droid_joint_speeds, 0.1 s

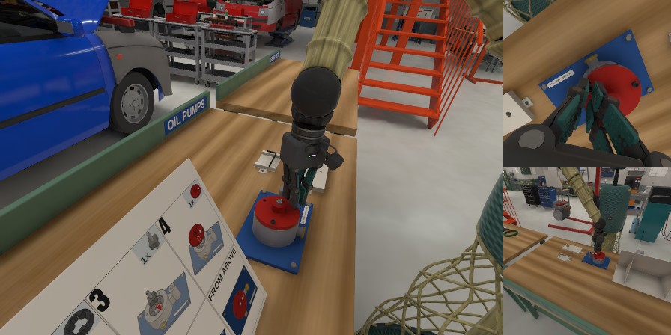R joints 133 18 35 124 -65 -40 -49, 576 -60 105, 0 0 -100, 84 54 0, 8. Torso joints 674. Base. Camera 633 423 477, 8 -83 -55, -99 -14 8

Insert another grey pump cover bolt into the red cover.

[-0.03, -0.04, -0.02, 0.00, -0.03, 0.05, 0.04, 1.00, 0.000, 0.000, 0.000, 0.00]
